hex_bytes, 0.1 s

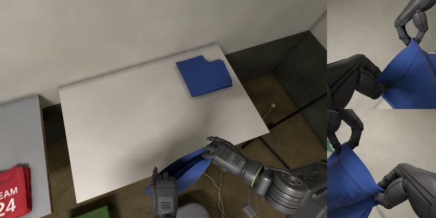R 129 562 100, -39 87 31, -68 -50 53, 1, tips 13 26 103, 18 40 105, 3 39 106, -11 38 102, -23 70 92. L 20 562 34, 0 87 50, 0 50 -87, 0, tips 14 -27 103, 18 -39 104, 3 -38 105, -10 -38 102, -24 -73 93. Base. Camera 1080, 1 92 40, 100 -1 0

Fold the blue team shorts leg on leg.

7EA7FF806800800800FFF80080080080080080080080080080080080080080080080C7F280C800800800FFF8008008008008008008008008008008008008008008008057F77FF
